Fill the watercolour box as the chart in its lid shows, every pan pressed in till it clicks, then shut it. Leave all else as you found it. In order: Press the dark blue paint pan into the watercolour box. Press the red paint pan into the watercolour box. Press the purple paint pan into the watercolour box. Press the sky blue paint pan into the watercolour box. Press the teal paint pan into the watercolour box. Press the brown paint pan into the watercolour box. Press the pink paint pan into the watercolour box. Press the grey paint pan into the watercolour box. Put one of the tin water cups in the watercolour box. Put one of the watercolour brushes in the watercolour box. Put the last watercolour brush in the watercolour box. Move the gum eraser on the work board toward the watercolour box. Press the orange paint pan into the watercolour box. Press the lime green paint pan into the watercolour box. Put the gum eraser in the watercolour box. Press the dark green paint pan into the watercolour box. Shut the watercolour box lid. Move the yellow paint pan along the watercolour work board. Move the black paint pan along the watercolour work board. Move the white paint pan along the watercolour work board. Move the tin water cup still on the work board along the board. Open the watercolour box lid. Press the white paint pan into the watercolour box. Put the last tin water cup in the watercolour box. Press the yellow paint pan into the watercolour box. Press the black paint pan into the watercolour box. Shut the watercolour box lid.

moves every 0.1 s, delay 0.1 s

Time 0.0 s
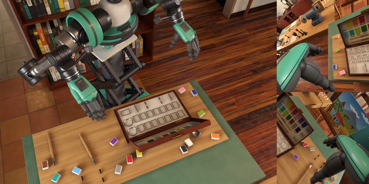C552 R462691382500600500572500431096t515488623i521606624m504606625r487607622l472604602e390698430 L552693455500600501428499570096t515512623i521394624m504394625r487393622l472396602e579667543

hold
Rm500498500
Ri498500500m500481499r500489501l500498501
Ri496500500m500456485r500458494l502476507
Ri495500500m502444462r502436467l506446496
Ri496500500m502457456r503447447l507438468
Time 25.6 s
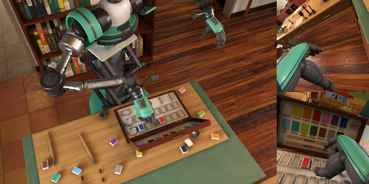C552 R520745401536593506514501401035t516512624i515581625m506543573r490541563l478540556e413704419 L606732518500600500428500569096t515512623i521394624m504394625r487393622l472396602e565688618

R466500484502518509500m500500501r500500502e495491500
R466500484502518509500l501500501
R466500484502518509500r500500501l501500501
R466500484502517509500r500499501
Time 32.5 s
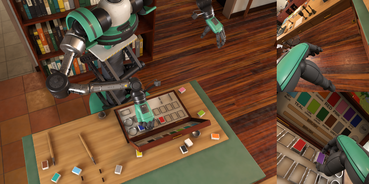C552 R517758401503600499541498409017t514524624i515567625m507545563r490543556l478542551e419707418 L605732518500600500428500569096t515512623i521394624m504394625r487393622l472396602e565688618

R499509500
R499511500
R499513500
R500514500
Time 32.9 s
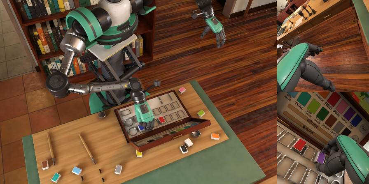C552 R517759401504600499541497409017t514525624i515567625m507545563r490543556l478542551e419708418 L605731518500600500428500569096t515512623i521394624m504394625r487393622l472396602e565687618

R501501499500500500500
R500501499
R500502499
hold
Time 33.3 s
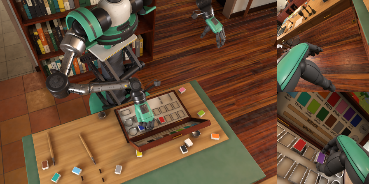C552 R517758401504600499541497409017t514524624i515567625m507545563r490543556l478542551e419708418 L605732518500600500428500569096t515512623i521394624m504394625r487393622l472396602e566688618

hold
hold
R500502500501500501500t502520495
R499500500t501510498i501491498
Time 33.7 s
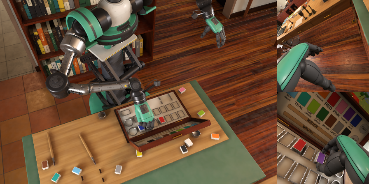C552 R517758401504600499541497409017t514524624i515567625m507545563r490543556l478542551e419708418 L605732518500600500428500569096t515512623i521394624m504394625r487393622l472396602e565688618

R499499500t500499500i500500501
R499498500i500501500
R500496500t500498500i500501500
R500489500t500498500i500502499
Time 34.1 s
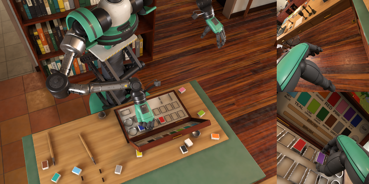C552 R517758401503600499541498409020t514522624i515569626m507545563r490543556l478542551e419707418 L606732518500600500428500569096t515512623i521394624m504394625r487393622l472396602e566688618

R498479499t500497500i500503500
R490470493500502500500t500492500i500510500m500499505r500499502l500499501
R481467486500505500500t501491500i501511500m500498507r500498506l501498505
R470476478500510501500m500499508r500498505l500498504
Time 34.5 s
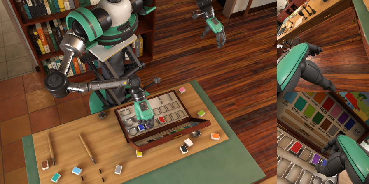C552 R514749399504600499539498408027t514517624i514576626m507544565r490542556l478541551e415703418 L606732518500600500428500569096t515512623i521394624m504394625r487393622l472396602e565688618

R462489472501514501500i500504500m500500506r500499507l501499506
R457498469501515501500m500500505
R455500467500513501500r500500504l501500504
R454500467500513501500l500500502
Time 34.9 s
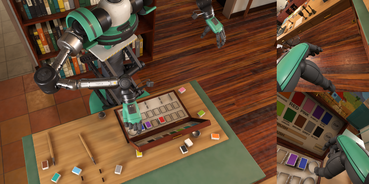C552 R498744387502600499521499402035t515512624i515582626m507543573r490541564l479540558e404698421 L605732518500600500428500569096t515512623i521394624m504394625r487393622l472396602e565688618

R454499466500513501500r500500502
R454499467501513501500
R455499466501512501500
R455500466500512501500 L500500500
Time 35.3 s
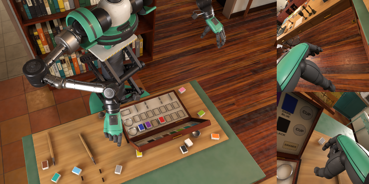C552 R479744373501600500503500400036t515512624i515582626m507543574r490541566l479539559e395692426 L605732518500600500428500569096t515512623i521394624m504394625r487393622l472396602e565688618

R454500467500513501500
R454499467500513500500
R454499467500513500500
R456500468500513501500
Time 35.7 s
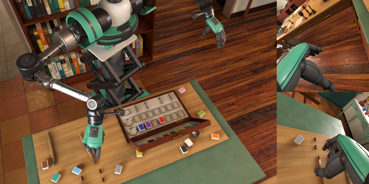C552 R460744359501600500484501401036t515512624i515582626m507543574r490541566l479539559e390688429 L605732518500600500428500569096t515512623i521394624m504394625r487393622l472396602e565688618

R458503469500514501500
R462511472500512501500
R468519477500509501500
R480524486500506501500
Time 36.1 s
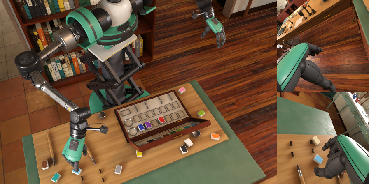C552 R443747346500600501467501406036t515512624i515582626m507543574r490541566l479539559e391689429 L605732518500600500428500569096t515512623i521394624m504394625r487393622l472396602e565688618

R491522494
R498514499
hold
hold
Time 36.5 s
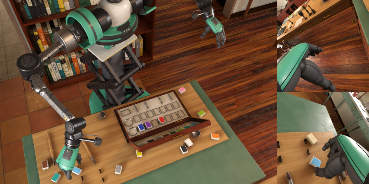C552 R439755343500600502463501407036t515512624i515582626m507543574r490541566l479539559e391690429 L605732518500600500428500569096t515512623i521394624m504394625r487393622l472396602e565688618

hold
R500491500
R500482500500498500500
R500480501500492500500
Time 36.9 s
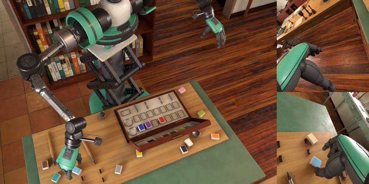C552 R439752343500600501463501407036t515512624i515582626m507543574r490541566l479539559e391689429 L605732518500600500428500569096t515512623i521394624m504394625r487393622l472396602e565688618

R500485502500485500500
R500492501500482500500
R500497501500481499500
R500499501500481499500e491495507
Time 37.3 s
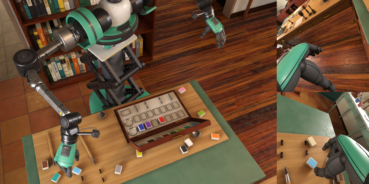C552 R440747344499600501484501401036t515512624i515582626m507543574r490541566l479539559e387685432 L605732518500600500428500569096t515512623i521394624m504394625r487393622l472396602e565688618

R499499501500481500500
R500499501500481500500
R499500501500481499500
R499500501500482499500
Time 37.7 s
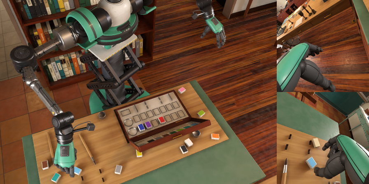C552 R439747344499600501512501401036t515512624i515582626m507543574r490541566l479539559e385684435 L605732518500600500428500569096t515512623i521394624m504394625r487393622l472396602e565687618

R499500501500482500500
R500500501501481500500
R500500501501481500500
R500500501500481499500
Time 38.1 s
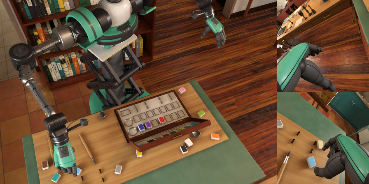C552 R439747344499600501538501407036t515512624i515582626m507543574r490541566l479539559e384683436 L605732518500600500428500569096t515512623i521394624m504394625r487393622l472396602e565687618

R500500501500481499500
R499500501500481500500
R500501502500481500500
R500501501500481500500
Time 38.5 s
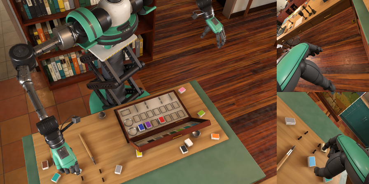C552 R439747345499600500562501421036t515512624i515582626m507543574r490541566l479539559e384684435 L605732518500600500428500569096t515512623i521394624m504394625r487393622l472396602e565687618

R500501501500481499500
R500501501500481499500
R500501501500481500500
R500504501500482500500
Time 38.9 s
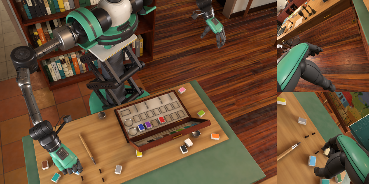C552 R439748345500600500581500441036t515512624i515582626m507543574r490541566l479539559e386686433 L605732518500600500428500569096t515512623i521394624m504394625r487393622l472396602e565687618

R500508501500483500500
R499515501500488500500
R499519501500493500500
R499514501500497500500
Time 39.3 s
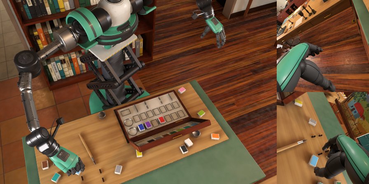C552 R439752346500600500591500459036t515512624i515582626m507543574r490541566l479539559e390689430 L605732518500600500428500569096t515512623i521394624m504394625r487393622l472396602e565687618

hold
hold
hold
hold
R500504499t500503500i500497500
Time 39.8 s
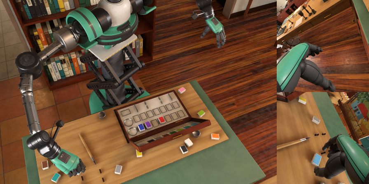C552 R439755346500600500592500460036t515512624i515582626m507543574r490541566l479539559e390689430 L605732518500600500428500569096t515512623i521394624m504394625r487393622l472396602e565687618

R499509498t500505500i500495500
R499513499
R499512499t500504500i500495500
R500510500t500504500i500494500
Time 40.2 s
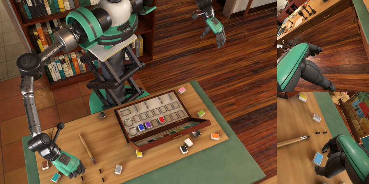C552 R439759345500600500592500460028t515517624i515577626m507543574r490541566l479539559e391691429 L605732518500600500428500569096t515512623i521394624m504394625r487393622l472396602e565687618

R501506500i500494500
Rt500503500i500494500
Rt500504500i500494500
Ri500494500
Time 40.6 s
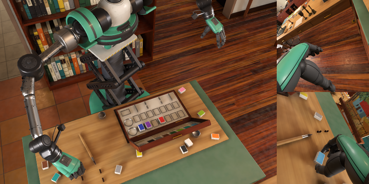C552 R439761345500600500592500460021t515520624i515570626m507543574r490541566l479539559e392691429 L605732518500600500428500569096t515512623i521394624m504394625r487393622l472396602e565687618

R499498500t500504500i500494500
R500490500t500501500i500497499
R501479501t500506499i501493498m500500499r500500499
R506466504500501500500t501512498i502488497m500500497r500500497l500500497
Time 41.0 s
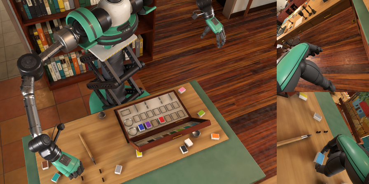C552 R439757345500600500592500460019t515521624i515567625m507543574r490541566l479539559e391690429 L605732518500600500428500569096t515512623i521394624m504394625r487393622l472396602e565687618

R512459509500503501500t501515497i502486496l501500497
R525468519500506500500m500500497r500500497
R536483528500509500500t501516497i502486496m500500497r500500497l501501498
R543494533500510500500m500500497l500500498
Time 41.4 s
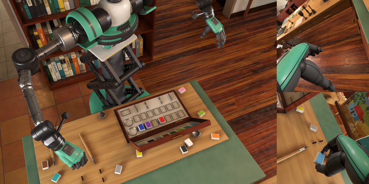C552 R449745353500600500588500453018t515522624i515566625m507543570r490541563l479540556e386685434 L605732518500600500428500569096t515512623i521394624m504394625r487393622l472396602e565687618

R545498533500509500500m500500497r500500497l500500498
R546500534501508499500m500500497r499500497l500500498
R545500534501508499500
R545500534500508499500m500500497r500501497l500501498
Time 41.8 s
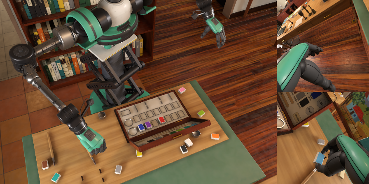C552 R467744367500600500582500443017t515522624i515566625m507544566r490540559l479540553e385683435 L605732518500600500428500569096t515512623i521394624m504394625r487393622l472396602e566687618

R545499533500508499500
R545499533500508500500
R545500534500508500500m500501498r500501498l500501499
R546500534500508500500
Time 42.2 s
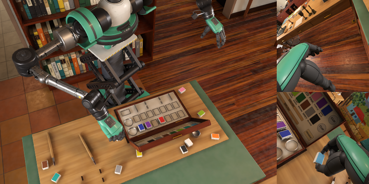C552 R486744381500600500575500434018t515522624i515566625m507544564r490541557l478541552e390688430 L605732518500600500428500569096t515512623i521394624m504394625r487393622l472396602e565687618

R545500534500509500500
R545499534500509499500e532519480
R545500534500508499500e537518480
R546499533500508500500e545519480
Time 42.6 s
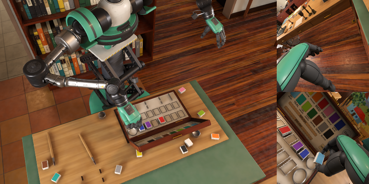C552 R505744396501600500566499425018t515522624i515566625m507545563r490542556l478542551e403696422 L605732518500600500428500569096t515512623i521394624m504394625r487393622l472396602e565687618

R545501534500508500500
R545500534500508500500
R545500535500508500500
R545499535500508500500
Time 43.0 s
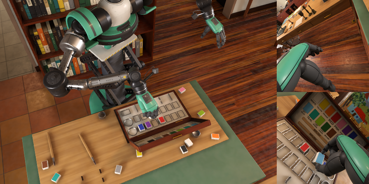C552 R524744410501600500557500418018t515522624i515566625m507545563r490542556l478542551e425705416 L605732518500600500428500569096t515512623i521394624m504394625r487393622l472396602e565687618

R545500534500508500500e561512499
R545501534500509500500e562508504
R544502534500509500500
R540510531500508500500
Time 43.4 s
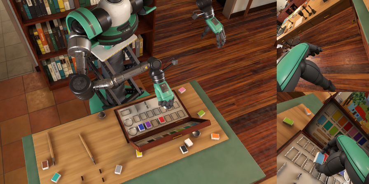C552 R543744424500600501546500411018t515522624i515566625m507545563r490542556l478542551e451709418 L606732518500600500428500569096t515512623i521394624m504394625r487393622l472396602e565687618

R533520526500506500500
R521525516500504500500
R509523507499502499500
R501514502
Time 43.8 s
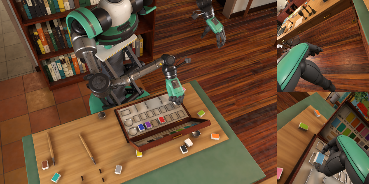C552 R553754432500600500540500408018t515522624i515566625m507545563r490542556l478542551e463714423 L606732518500600500428500569096t515512623i521394624m504394625r487393622l472396602e566687618

hold
hold
R500500500
R500500499501501500500
R501502497502501499500
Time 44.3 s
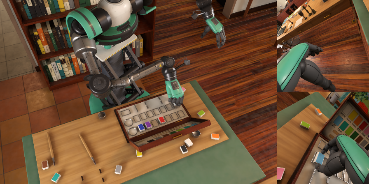C552 R552755432501600500540500408018t515522624i515566625m507545563r490542556l478542551e462715423 L605732518500600500428500569096t515512623i521394624m504394625r487393622l472396602e565687618

R501503495503501497500
R500504496
R500504499
R500504500e500498499
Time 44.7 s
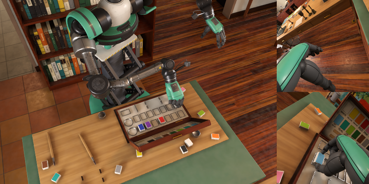C552 R553756430503600503538502408018t515522624i515566625m507545563r490542556l478542551e461716423 L605732518500600500428500569096t515512623i521394624m504394625r487393622l472396602e565687618

R500504500
hold
hold
hold
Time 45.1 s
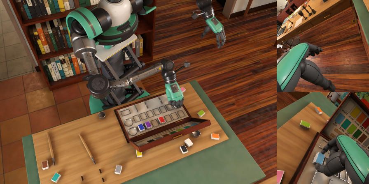C552 R553758431503600503539501408018t515522625i515566625m507545563r490542556l478542551e461715423 L605732518500600500428500569096t515512623i521394624m504394625r487393622l472396602e565688618

R500501500t503522494i503481494r499501500
R500502500t503523494i503480494
R500503500
R500505500
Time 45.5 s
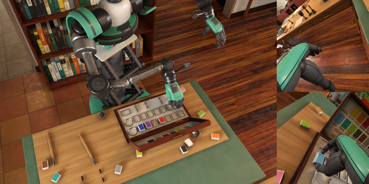C552 R553758431504600503539501408017t515523624i515566625m507544563r490543556l478542551e461715423 L605732518500600500428500569096t515512623i521394624m504394625r487393622l472396602e565688618

R500508500
R500510499
R500512499
R500514499
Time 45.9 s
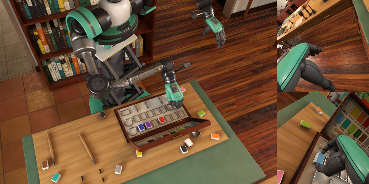C552 R553758431504600503539501408017t515522624i515565625m507544563r490543556l478542551e461716423 L605731518500600500428500569096t515512623i521394624m504394625r487393622l472396602e565687618

R500515499t502522494i504479493
R501501499
hold
hold
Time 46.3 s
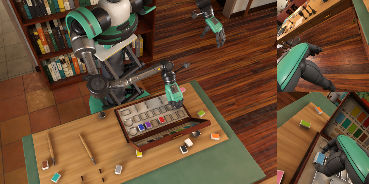C552 R553758431503600503538502408018t516522624i516565625m507544563r490543556l478542551e461716423 L605732518500600500428500569096t515512623i521394624m504394625r487393622l472396602e565688618

hold
hold
hold
R500500500t501516497i502486496
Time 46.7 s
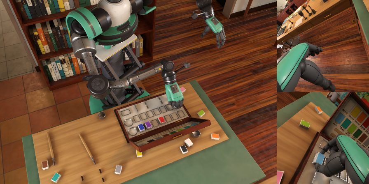C552 R553758430503600503538501408018t515521624i516564625m507544563r490543556l478542551e461716423 L605732518500600500428500569096t515512623i521394624m504394625r487393622l472396602e565688618

R500499500t500505499i500496499
R501498499t500499500i500501500
R502496499t500499500i500501500
R501487499t500499500i500502500
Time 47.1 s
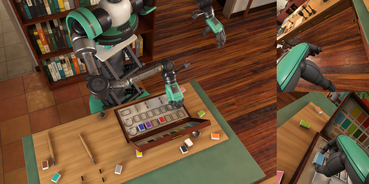C552 R553758430503600503538502408022t515518625i516566625m507544563r490543556l478542551e461716423 L606732518500600500428500569096t515512623i521394624m504394625r487393622l472396602e565688618

R499477498t500499500i500503500
R489469493500502500500t500495500i500509500m500499502r500499502l500499501
R478467485500504501500t500490500i500514500m500499506l501498503
R466477477500507501500t499493500i499512500m499500507r500498506l501497504e472488488
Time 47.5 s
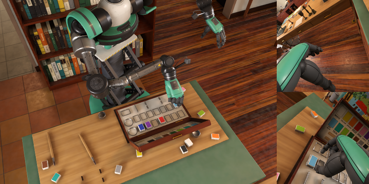C552 R549746427503600503536501407029t515514625i516574625m507544565r490542558l478541552e458712421 L606732518500600500428500569096t515512623i521394624m504394625r487393622l472396602e566688618

R457490471500509501500t500497500i499508500m499500506r500499504l501499505e462491488
R453497468500510501500m499500506e455493489
R451500467500509501500t500501500m500500504r500500502l500500502
R452500467500508501500m500500503r500500502l500500502
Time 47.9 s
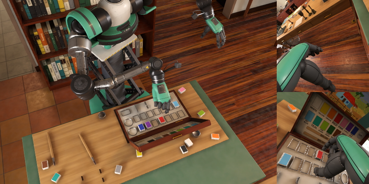C552 R530744414503600502523501403036t515511625i515582625m506543573r490541562l479539557e440709416 L605732518500600500428500569096t515512623i521394624m504394625r487393622l472396602e565687618

R452500467500507501500
R452500468500507501500r500500502l500500502
R452499468500508501500r500500502
R452499468500508501500
